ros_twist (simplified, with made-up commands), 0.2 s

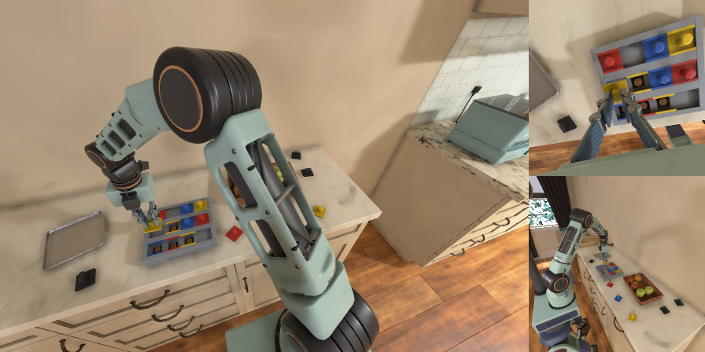R 460 350 102, 6 8 -99, 1 -100 -8, 18. Base. Camera -1 110 637, 70 -22 -68, -30 -95 0

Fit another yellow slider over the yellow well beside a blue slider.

twist: {linear: {x: -0.002, y: 0.008, z: -0.020}, angular: {x: 0.00, y: 0.00, z: 0.00}}
gripper: {position: 0.009}
cmd_vel: {linear: {x: 0.000, y: 0.000}, angular: {z: 0.00}}
